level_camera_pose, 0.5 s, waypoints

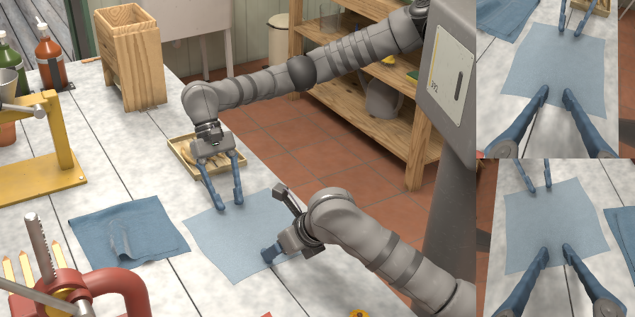R -47 820 1059, 25 81 -53, -90 0 -43, 31. L 56 820 885, -36 78 50, 81 0 58, 31. Camera 1701, -2 55 83, 100 3 0
R488705515525581447410500457031 L514705471464578550581500558031

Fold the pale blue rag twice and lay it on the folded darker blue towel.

R488706515525581447410500457011 L514706471464579550581500559012
